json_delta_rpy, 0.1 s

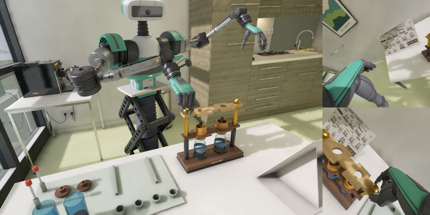R 473 -112 1017, 0 0 -100, 100 -9 0, 17, tips 16 25 125, 16 69 126, 7 44 70, -10 40 62, -22 40 56. L 410 489 1205, 0 0 -100, -100 1 0, 96, tips 15 12 123, 21 -106 124, 4 -106 125, -13 -107 122, -28 -104 102. Base. Camera 952 -597 1309, -74 55 -38, 62 79 -5

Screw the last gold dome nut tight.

{"right": {"grip": 0.12, "thumb": {"thumb_x": -5.9, "thumb_y": 3.4, "thumb_z": 0.0}, "index": {"index_x": 5.0, "index_y": -3.3, "index_z": 0.0}}}
